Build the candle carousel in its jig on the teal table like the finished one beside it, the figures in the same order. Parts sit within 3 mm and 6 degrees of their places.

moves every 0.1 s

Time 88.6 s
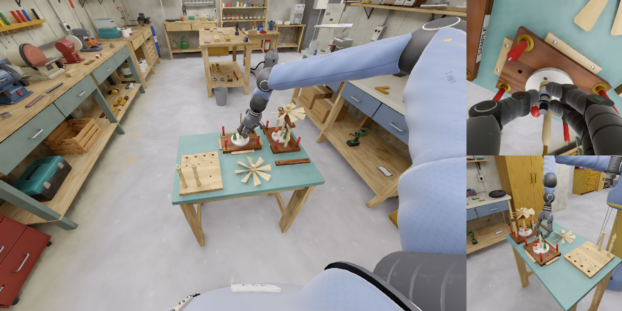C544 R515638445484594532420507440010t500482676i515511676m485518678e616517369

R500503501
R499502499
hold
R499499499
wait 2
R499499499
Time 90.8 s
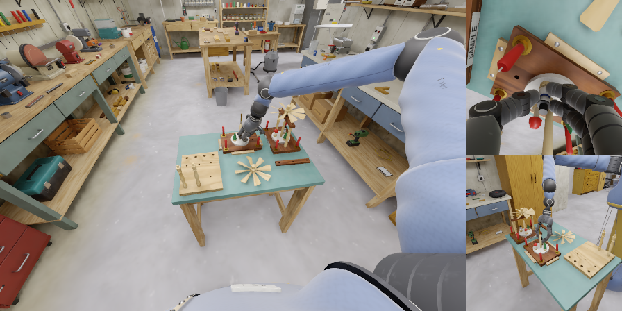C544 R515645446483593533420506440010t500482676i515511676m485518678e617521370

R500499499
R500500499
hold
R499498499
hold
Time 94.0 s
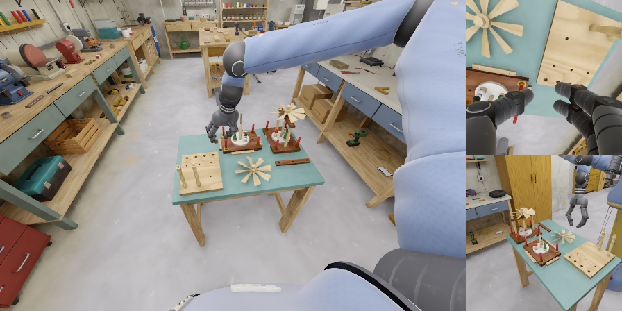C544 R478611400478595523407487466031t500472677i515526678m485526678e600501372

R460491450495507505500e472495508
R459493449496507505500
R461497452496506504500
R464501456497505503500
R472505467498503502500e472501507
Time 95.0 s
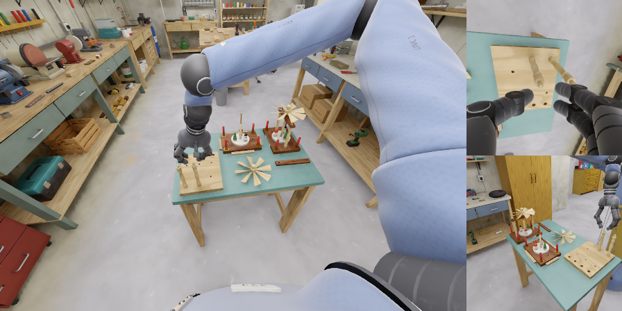C544 R453612368473594519405476481031t500472677i515526678m485526678e575499379

hold
R499500500
R501502501
R501508502
R501516501t500501500i500499500m500499500
R500520499t500502500m500498500
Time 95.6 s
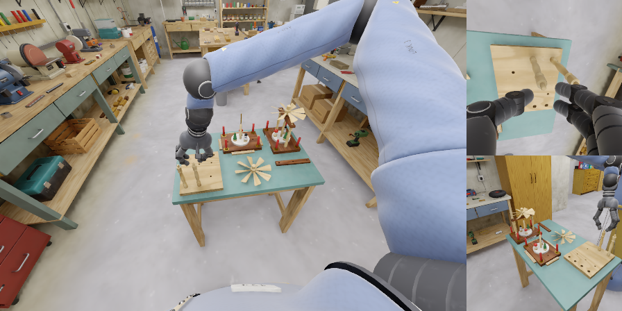C544 R454616369473594519405476481031t500472677i515526678m485526678e576502380

R499519498t500505499i500496499m500496499
R499513498t500501500i500499500m500499500
R499506498t500504499i500497499m500497499
R499502498t500502500i500498500m500498500
Ri500499500
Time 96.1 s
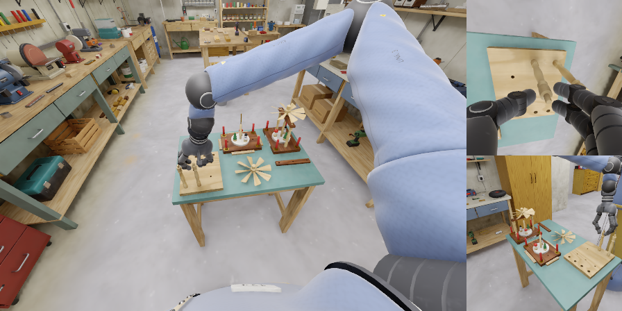C544 R454622369473594519405476481024t500477676i515523677m485523678e575507381

Rt500505498i500496499m500496499
Rt500501500i500500501m500499500
Rt500503499i500498499m500498499
Rt500502502i500497501m500497501
Rt500502501
Rt500503501i500497501m500497501
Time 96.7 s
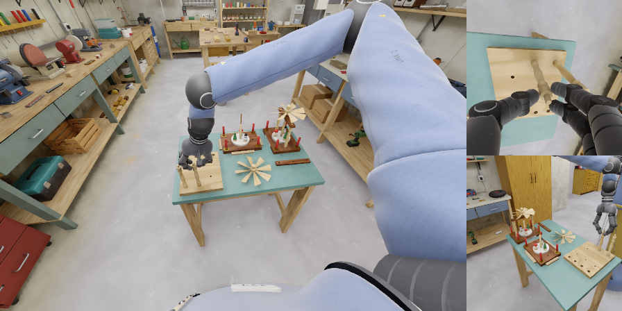C544 R454622369473594519405476481015t500481677i515519678m485518678e575507381

Rt500503500i500496500m500496500
Rt500503499i500498499m500498499
Rt500506497i500496498m500496498
Rt500507497i500495498m500496498
Ri500494498
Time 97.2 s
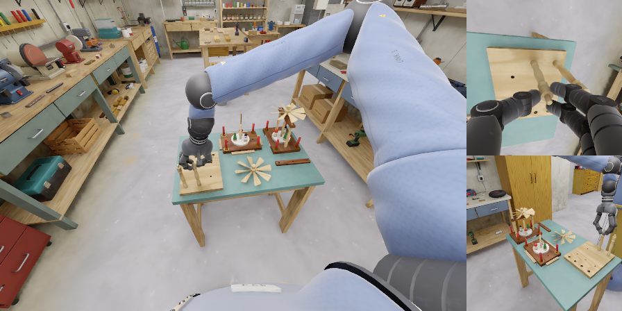C544 R454622369473594519405476481009t500484675i515518678m485513676e575507381

Rm500497499
Ri500493498
hold
R499497499t500505498
R499488499t500506498e505492497
R503479500i500492498e511486494
R517477505501502500500e526487491
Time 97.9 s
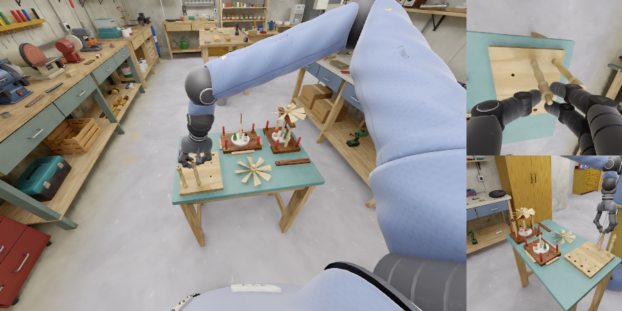C544 R454618369473594519405476481007t500485675i515518678m485511676e576503380

R532479512500505500500e542493489
R543485519500507500500e552497486
R549490525500508500500e555500483
R548494528500509500500
R545495530500510499500
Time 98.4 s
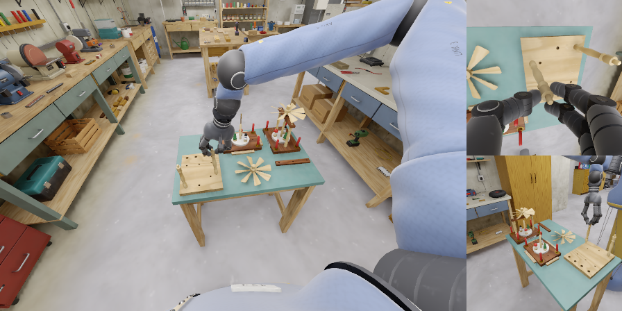C544 R476611381474594522403475493007t500485675i515518678m485511676e601501372

R544496533500512499500e541507484
R541497534501512499500e538505484
R540497536501512499500e533507485
R537498538501513499500e527508488
R536499541500513500500e523508489
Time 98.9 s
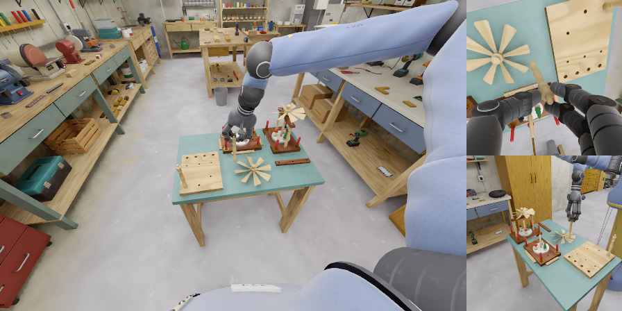C544 R499610401480594527404476514007t500485675i515518678m485511676e619505364

R534500542500513500500i500491496m500499500e519508491
R531500543501512499500e514508494
R528500545501512499500e507508498
R526501547501512499500e504507500
R524502549501511499500e499507503
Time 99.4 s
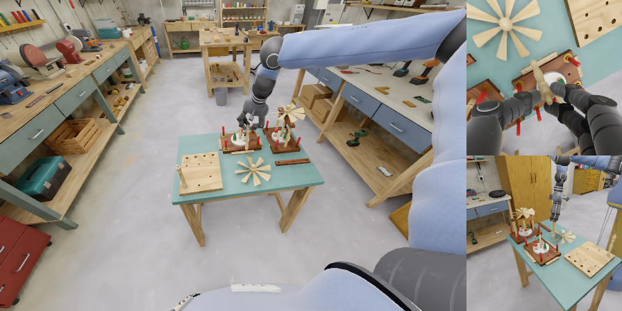C544 R516611425487594530410476536007t500485676i515517678m485510676e625508362

R522502551501510499500e496507505
R519502551502509500500e492506507
R514502547502508500500
R510503540501506499500
R505503529501504499500
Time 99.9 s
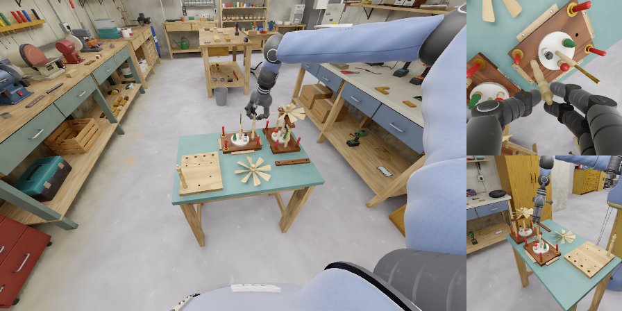C544 R526614451492594532416476549007t500485676i515517678m485510676e621511365

R501503518
R499503507
R499503501
R499502499
hold
